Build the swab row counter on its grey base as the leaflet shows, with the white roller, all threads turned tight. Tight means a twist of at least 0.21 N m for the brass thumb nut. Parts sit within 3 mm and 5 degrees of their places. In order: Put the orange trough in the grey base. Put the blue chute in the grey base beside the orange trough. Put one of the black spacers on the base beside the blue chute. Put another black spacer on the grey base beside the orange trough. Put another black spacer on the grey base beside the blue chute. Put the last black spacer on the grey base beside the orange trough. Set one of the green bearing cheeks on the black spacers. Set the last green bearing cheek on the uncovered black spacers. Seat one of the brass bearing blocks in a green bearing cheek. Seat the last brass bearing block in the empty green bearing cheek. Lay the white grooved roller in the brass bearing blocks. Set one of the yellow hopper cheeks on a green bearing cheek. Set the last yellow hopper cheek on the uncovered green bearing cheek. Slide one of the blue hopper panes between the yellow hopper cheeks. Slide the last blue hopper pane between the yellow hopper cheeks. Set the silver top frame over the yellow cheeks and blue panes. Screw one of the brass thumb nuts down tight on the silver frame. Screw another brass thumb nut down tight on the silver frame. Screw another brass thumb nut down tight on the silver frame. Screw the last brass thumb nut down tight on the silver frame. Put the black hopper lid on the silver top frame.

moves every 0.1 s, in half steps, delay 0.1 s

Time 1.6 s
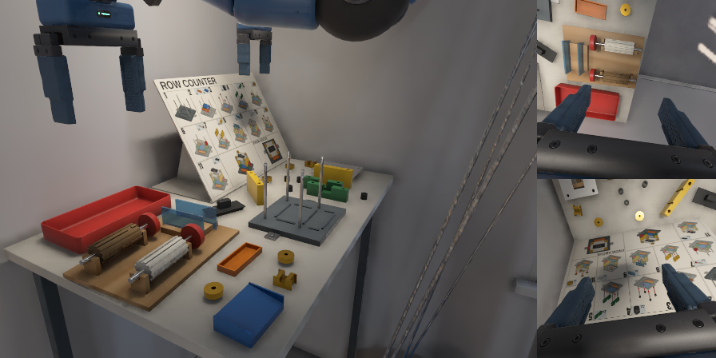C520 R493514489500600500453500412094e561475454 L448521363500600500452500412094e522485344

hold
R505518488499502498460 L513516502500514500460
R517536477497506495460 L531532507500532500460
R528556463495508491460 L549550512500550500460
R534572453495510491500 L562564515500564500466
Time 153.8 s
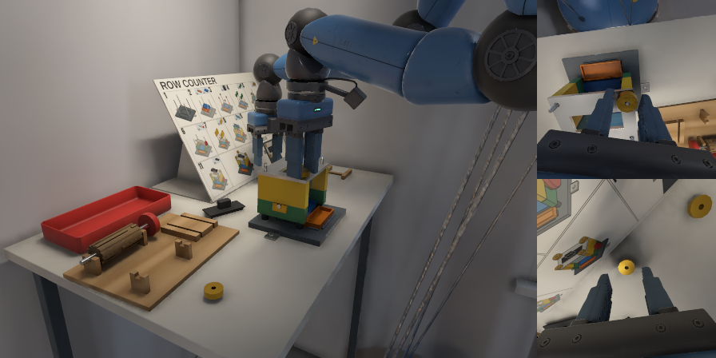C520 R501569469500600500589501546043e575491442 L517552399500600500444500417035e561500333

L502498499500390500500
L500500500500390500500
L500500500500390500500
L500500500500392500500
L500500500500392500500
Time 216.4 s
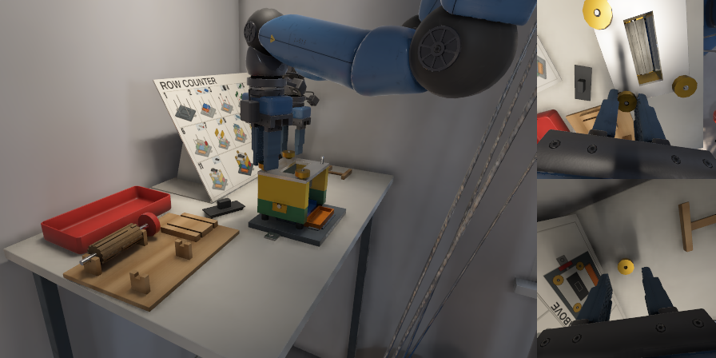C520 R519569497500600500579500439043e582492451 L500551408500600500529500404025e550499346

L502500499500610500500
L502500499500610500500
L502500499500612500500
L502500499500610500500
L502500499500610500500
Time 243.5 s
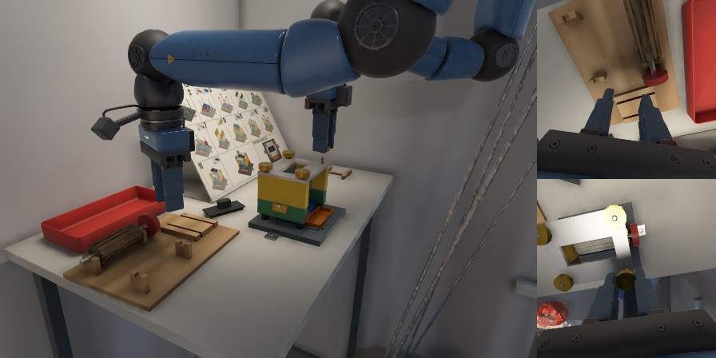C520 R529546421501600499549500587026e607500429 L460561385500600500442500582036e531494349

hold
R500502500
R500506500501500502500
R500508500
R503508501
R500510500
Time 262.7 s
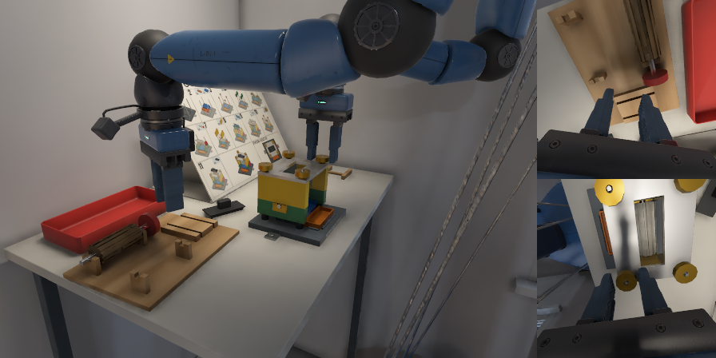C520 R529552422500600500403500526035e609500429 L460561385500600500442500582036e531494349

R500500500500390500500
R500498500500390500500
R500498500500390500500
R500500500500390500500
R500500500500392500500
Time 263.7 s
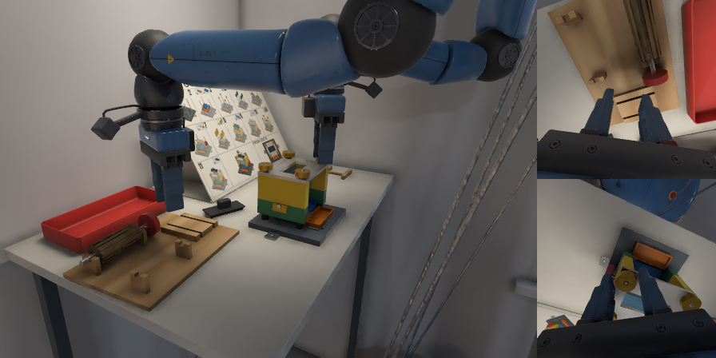C520 R529552421500600500528500404035e609500429 L460561385500600500442500582036e531494349

R500500500500392500500
R500500500500392500500
R500500500500390500500
R500500500500390500500
R500500500500390500500
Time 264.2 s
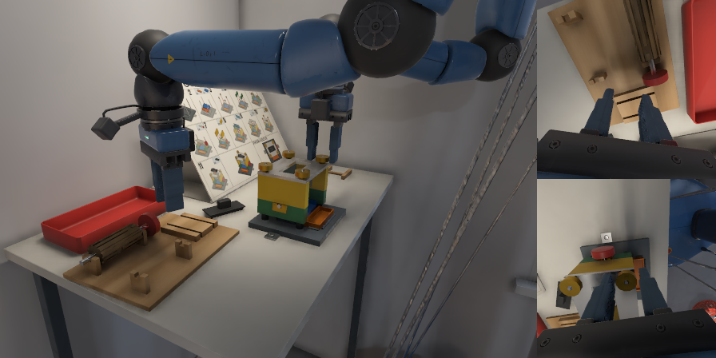C520 R529552421500600500599500487035e608500429 L460561385500600500442500582036e531494349

R500498500500390500500
R500498500500390500500
R500500500500390500500
R502500499500390500500
R502500499500398500494
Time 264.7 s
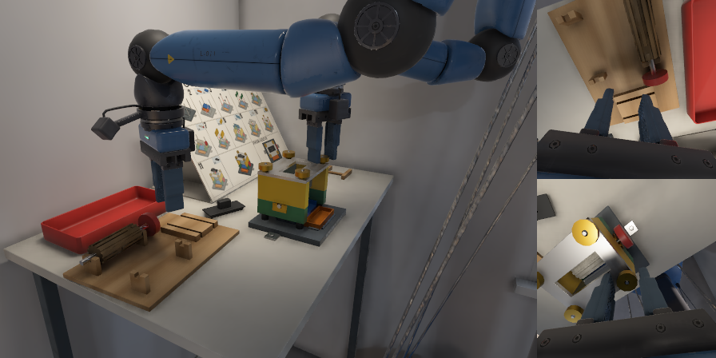C520 R529552421501600500567500574035e608500429 L460561385500600500442500582036e531494349

R500500500500438500500
R500500500500480500494
hold
R500500500500500500494
hold
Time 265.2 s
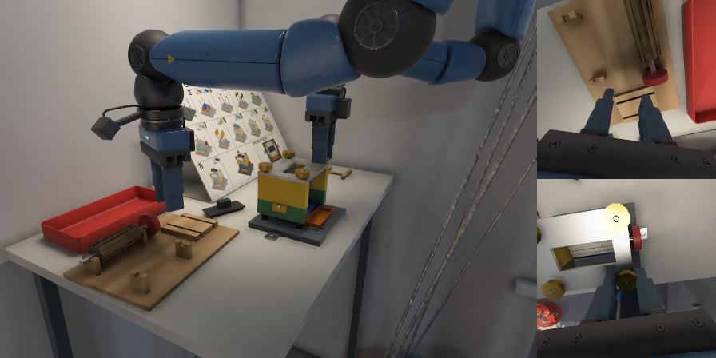C520 R529552422501600500544499590026e608500429 L460561385500600500442500582036e531494349

R500498500498500501494
hold
R500498500500508500494
R500500500500548500500
R500500500500588500500
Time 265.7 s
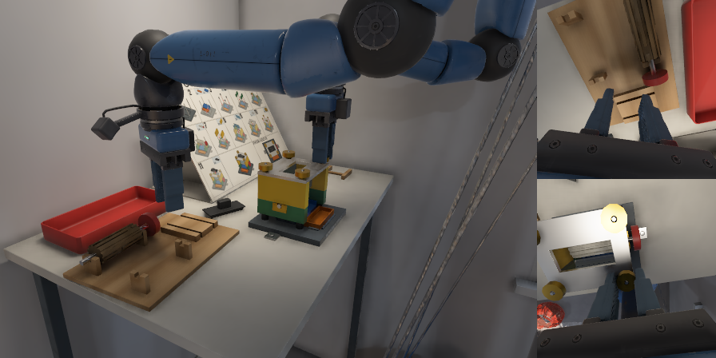C520 R529552422501600500558500581025e608500429 L460561385500600500442500582036e531494349

R500500500500606500500
R500500500500610500500
R500500500500610500500
R500500500502610499500
R500500500502610499500
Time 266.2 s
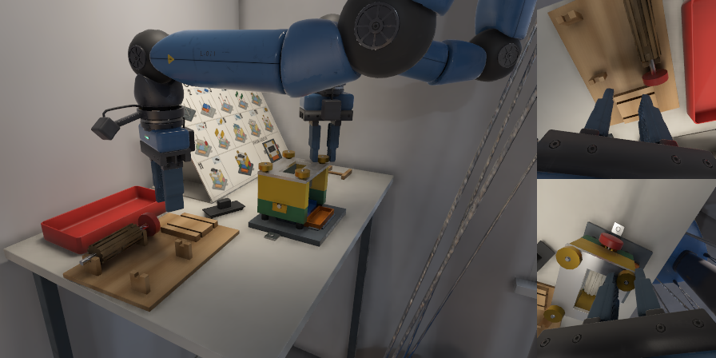C520 R529552422500600500598500480025e608500429 L460561385500600500442500582036e531494349

R500500500500608500500
R500500500500608500500
R500500500500610500500
R500500500500610500500
R500500500500610500500
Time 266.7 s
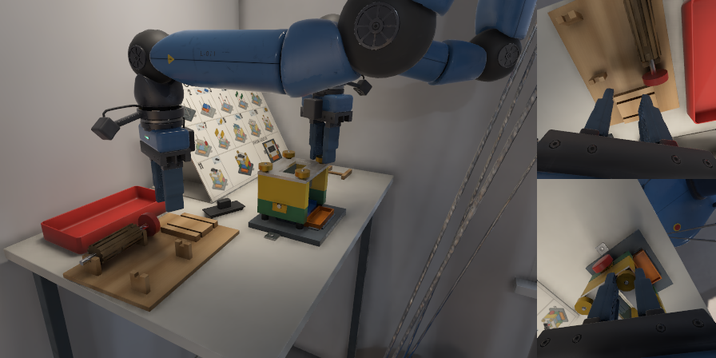C520 R529552422500600500541500409025e609500429 L460561385500600501442500582036e531494349

R500500500502610499500
R500500500502610499500
R500500500500610500500
R500500500500610500500
R500500500500610500500
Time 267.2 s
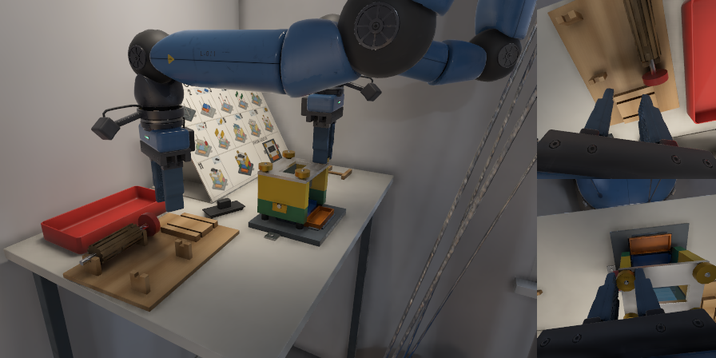C520 R529552422500600500441500419025e608500429 L460561385500600501442500582036e531494349

R500500500500610500500
R500500500500610500500
R500500500500610500500
R500500500500610500500
R500500500500608500500
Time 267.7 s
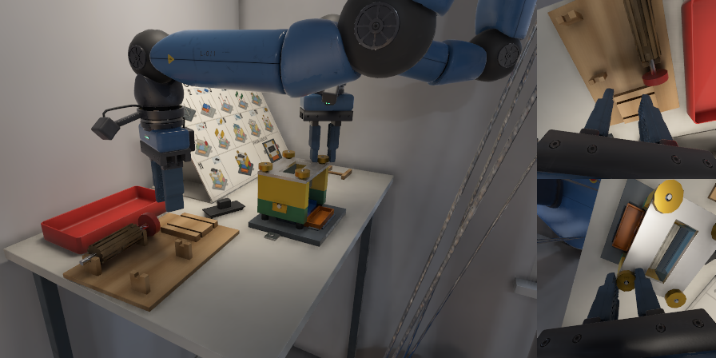C520 R529552422500600500403500523025e609500429 L460561385500600501442500582036e531494349

R500500500500610500500
R500500500500610500500
R500500500500610500500
R500500500500602500510
R500500500500562500500
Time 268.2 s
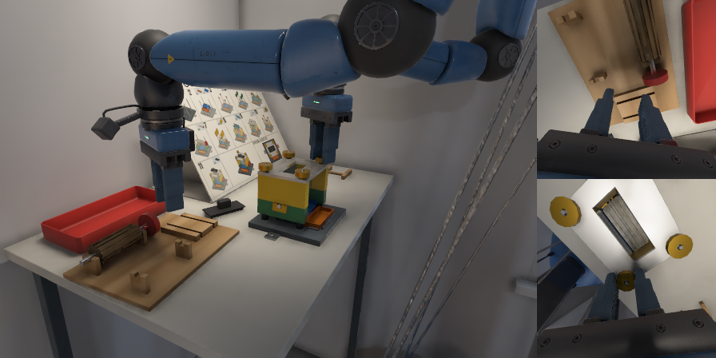C520 R529552422500600500465500594026e609500429 L460561385500600501442500582036e531494349

R500500500500522500500
hold
hold
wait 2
R500498500500454500500
R500498500500406500500
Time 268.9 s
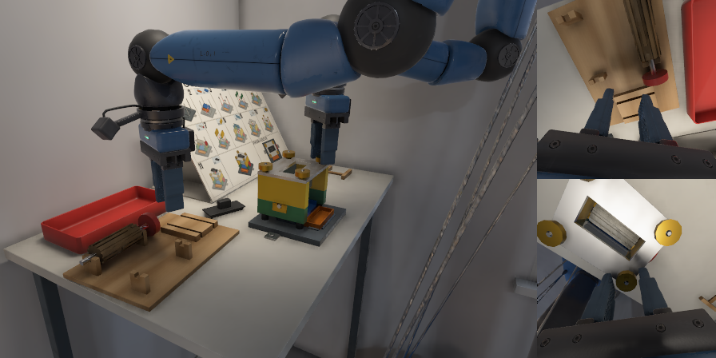C520 R529552422500600500455500589035e609500429 L460561385500600501442500582036e531494349

R500500500500392500500
R500500500500390500500
R500500500500390500500
R502498499500390500500
R502498499500390500500
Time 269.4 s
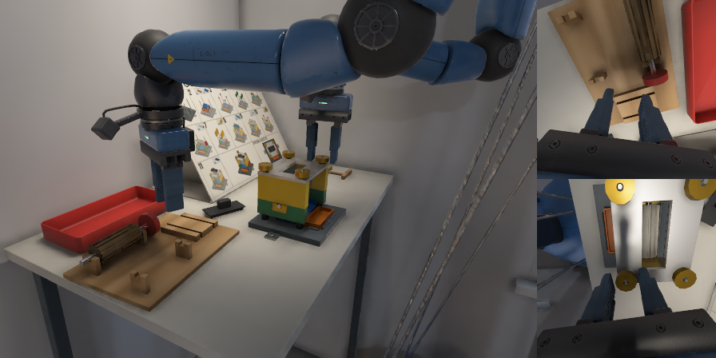C520 R529552422500600500401500516035e609500429 L460561385500600500442500582036e531494349

R500500500500390500500
R500500500500390500500
R500500500500392500500
R500500500500390500500
R500500500500390500500
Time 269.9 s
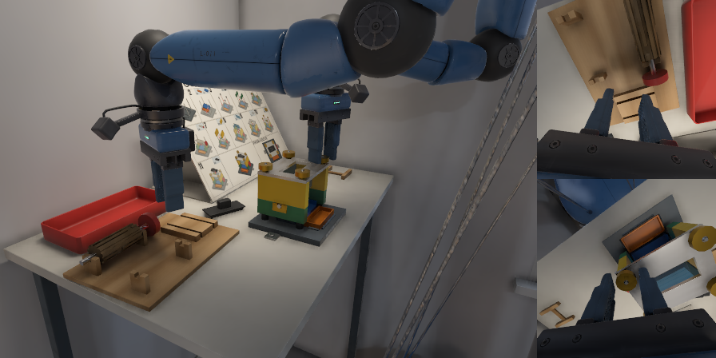C520 R529552422500600500437500422035e609500429 L460561385500600500442500582036e531494349

R500500500500390500500
R500500500500392500500
R500498500500390500500
R500498500500390500500
R500500500500392500500
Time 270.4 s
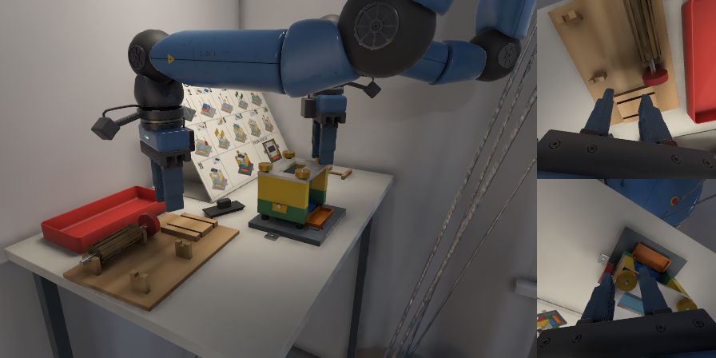C520 R529552422500600500538499407035e608500429 L460561385500600500442500582036e531494349

R502500499500390500500
R502500499500390500500
R500500500500390500500
R500500500500390500500
R500500500500392500500
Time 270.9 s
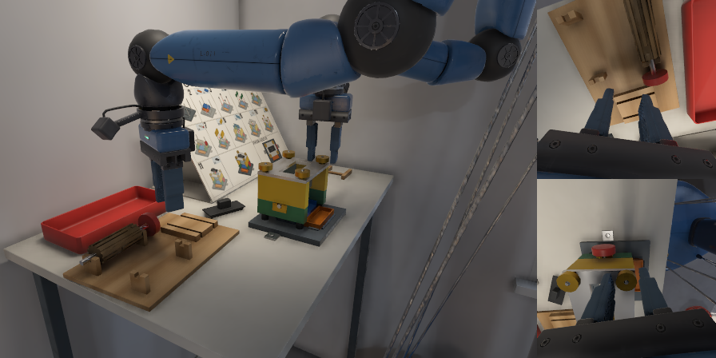C520 R529552421501600500599499487035e608500429 L460561385500600500442500582036e531494349

R500500500500390500500
R500498500501390502500
R502498499500392500500
R502500499500398500494
R500500500500436500500
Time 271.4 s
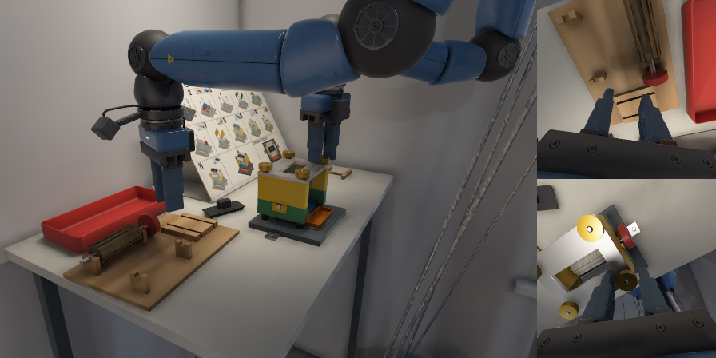C520 R529552421500600500553500585035e608500429 L460561385500600500442500582036e531494349

R501500502500478500494
hold
R500500500500502500494
hold
R500498500500500500494
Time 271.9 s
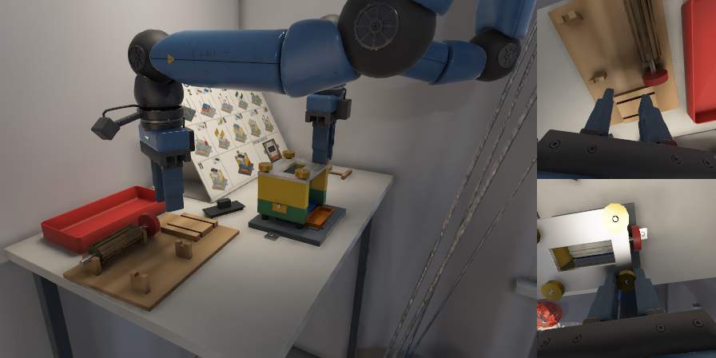C520 R529552422501600500545499589026e608500429 L460561385500600500442500582036e531494349

hold
R500498500500508500494
R500500500500550500500
R500500500500592500500
R500500500500610500500
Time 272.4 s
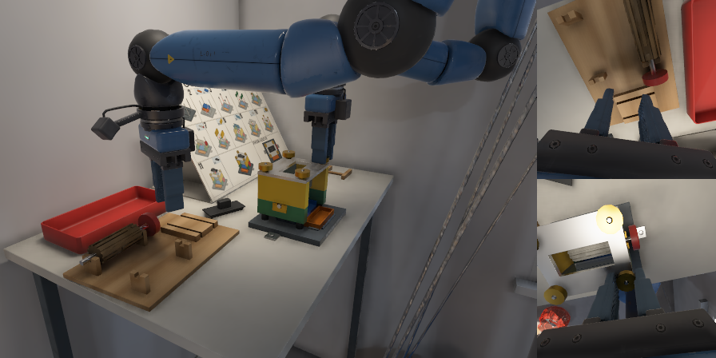C520 R529552422501600500567499574025e608500429 L460561385500600501442500582036e531494349

R500500500500614500500
R500500500500614500500
R500500500500614500500
R500500500500614500500
R500500500500616500500
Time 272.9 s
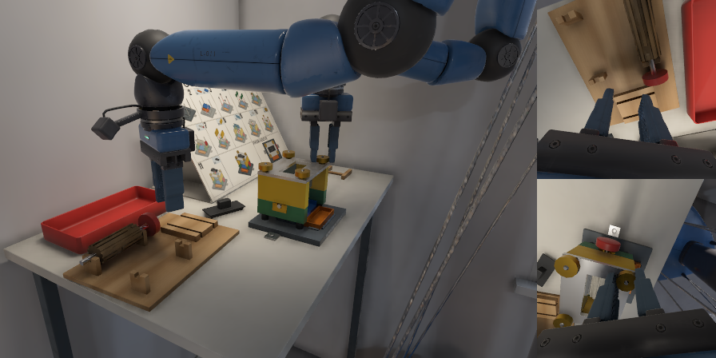C520 R529552422501600500593499464025e608500429 L460561385500600500442500582036e531494349

R500500500502616499500
R500500500502614499500
R500500500500614500500
R500500500501614502500
R500500500500614500500
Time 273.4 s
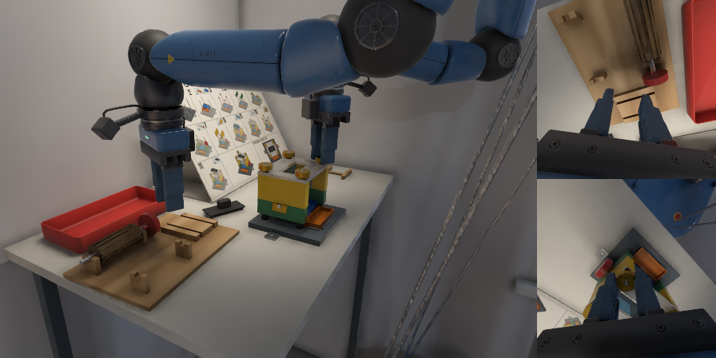C520 R529552422500600500510500401025e609500429 L460561385500600501442500582036e531494349

R500500500500614500500
R500500500500614500500
R500500500500614500500
R500500500502616499500
R500500500502616499500
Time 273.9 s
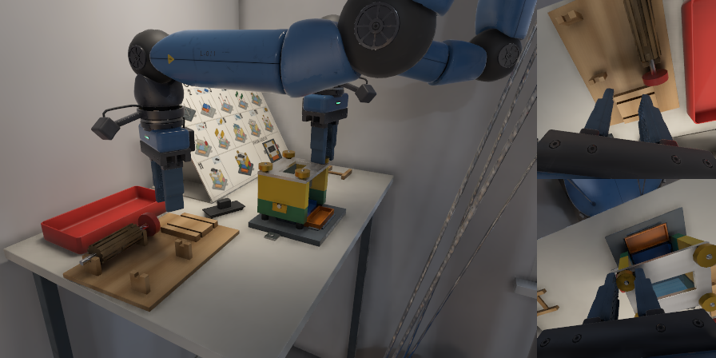C520 R529552422500600500416500446025e609500429 L460561385500600501442500582036e531494349

R500500500500616500500
R500500500500616500500
R500500500500616500500
R500500500500608500494
R500498500500568500500
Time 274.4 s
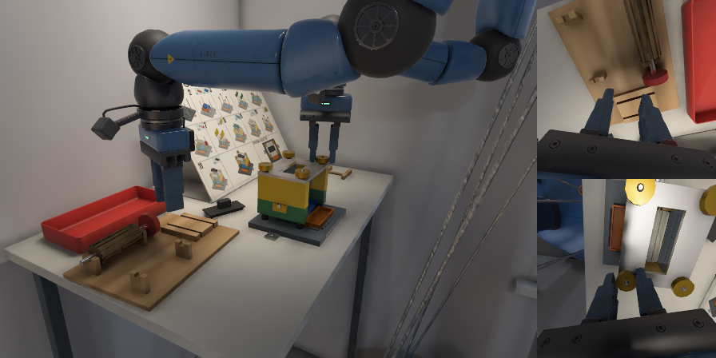C520 R529552422500600500412500548027e609500429 L460561385500600501442500582036e531494349

R500498500500524500500
R500498500500504500494
R500500500500502500500
R500500500500502500494
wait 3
R500500500500500500511 L509502518500500500496
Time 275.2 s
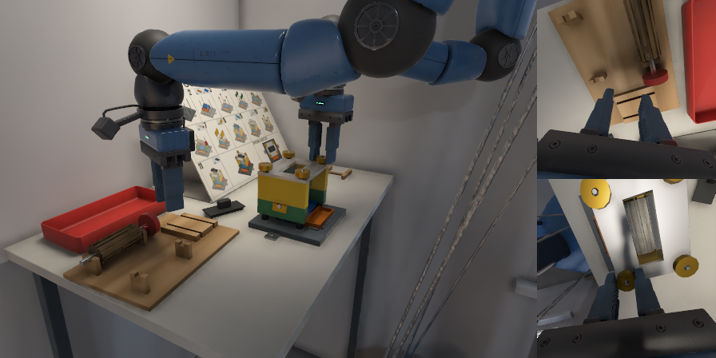C520 R529552422500600500418500557025e608500429 L460561385500600501442500582036e531494349

L520506537
L530512561
R500496500 L536516578
R501482502 L541516587
R504470507 L544516588
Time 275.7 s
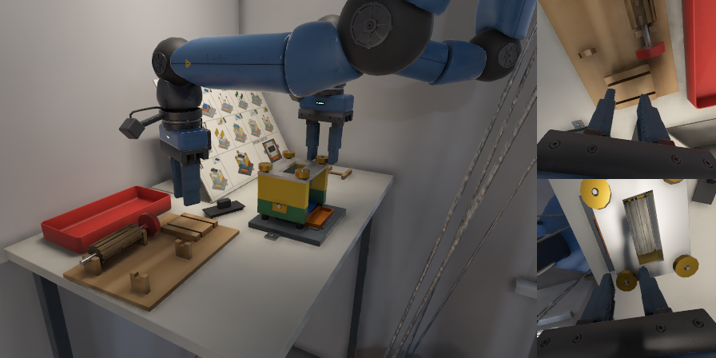C520 R529552422500600500418500557036e608500429 L467564400500600500442500582032e532493355

R513478529 L545516585
R524494555 L540514581
R535510574 L531510563
R540522585 L521506541
R540526590 L510504519
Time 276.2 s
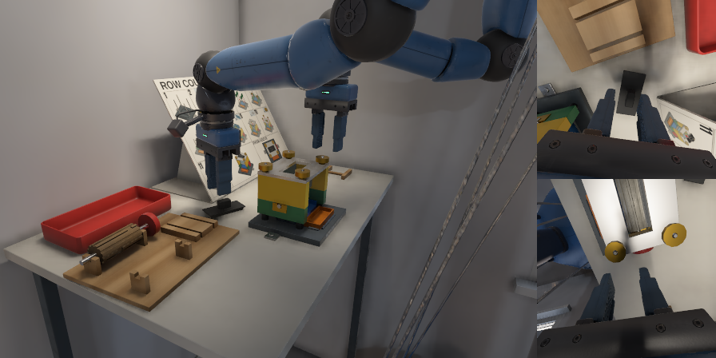C520 R537550438500600499418501557036e615500428 L478568422500600500442500582032e531490365

R539526588 L503502505
R537528582
R530530570
R521534543
R510534519
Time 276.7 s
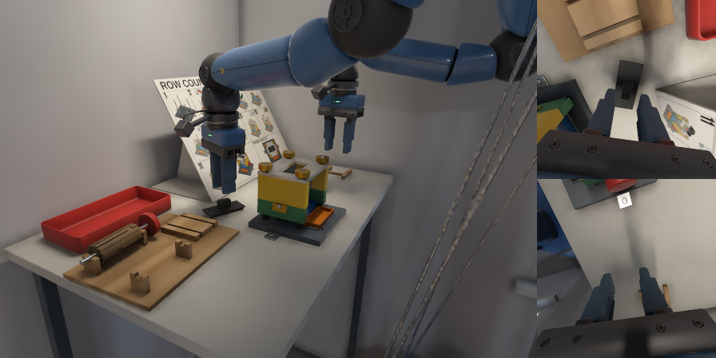C520 R545557457500600499418501557036e618500426 L478569422500600501442500582032e531489365

R503520505
R500506500
hold
R500500500
hold
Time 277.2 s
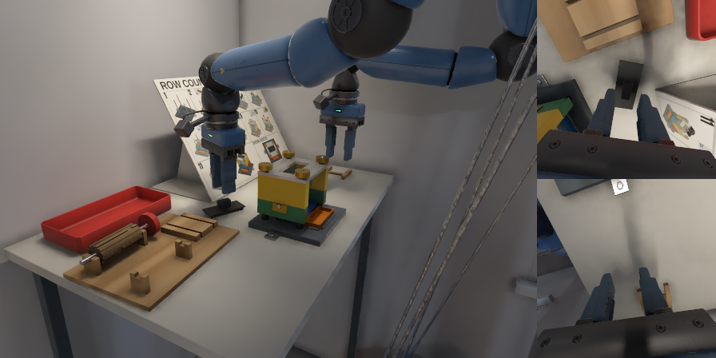C520 R546561458500600500418500557036e618500426 L478569422500600501442500582032e531489365

L500512500
L499524498
L499532498
L500534500
L500528500
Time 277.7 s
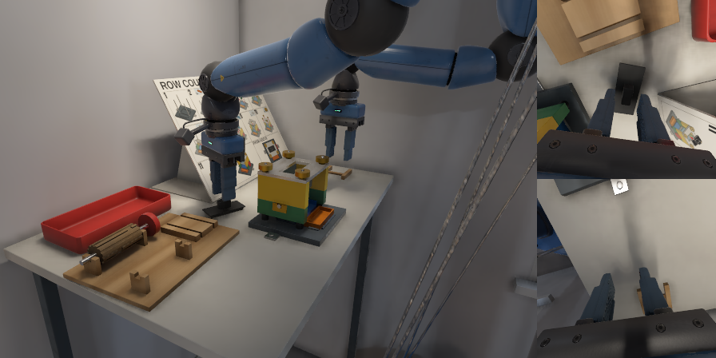C520 R546561458500600500418500557036e618500426 L478575422500600500442500582032e529488367

L500520500
hold
hold
L502500499500498500494
hold
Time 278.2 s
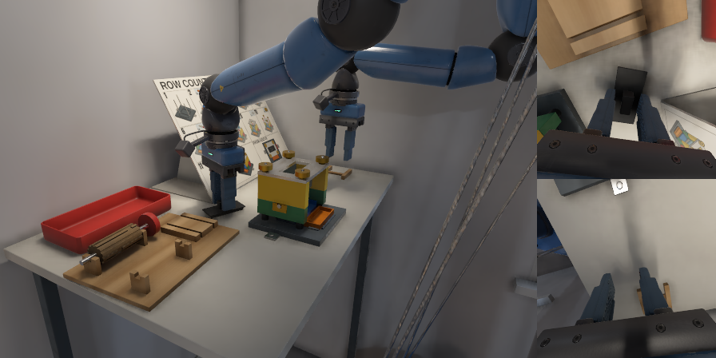C520 R546561458500600500418500557036e618500426 L478578422500600500442500581032e528487368

L500500500500500500494
L500500500500502500494
hold
L500498500500500500494
hold
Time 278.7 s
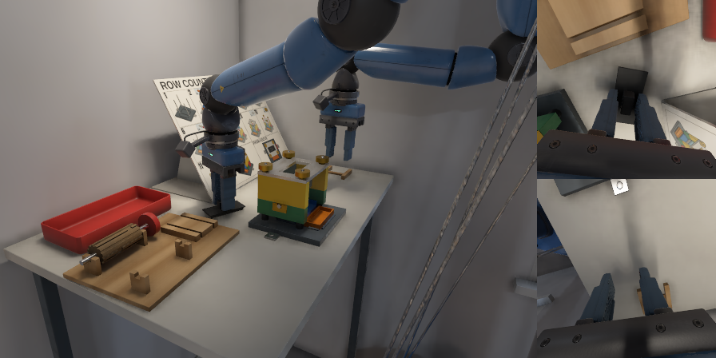C520 R546561458500600500418500557036e618500426 L478578422500600500442500582025e528487368

L500500500500500500494
hold
hold
hold
L500498500500500500495
